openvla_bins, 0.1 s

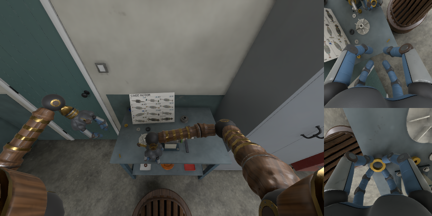R -58 377 843, 0 69 72, 86 -36 35, 41, tips 0 -31 177, 30 0 177, -1 30 177, -31 -1 178. L -396 150 701, 42 62 66, 27 61 -75, 47, tips 0 34 178, 33 0 179, 0 -33 179, -33 0 179. Base. Head 0 46. Camera 895, 0 -69 -72

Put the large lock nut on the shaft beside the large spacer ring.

127 124 124 128 128 128 34 128 128 128 128 128 128 128 128 128 128 128 128 128 128 128 128 128 128 62 128 128 128 128 128 128 128 128 128 128 128 128 128 128 128 128 128
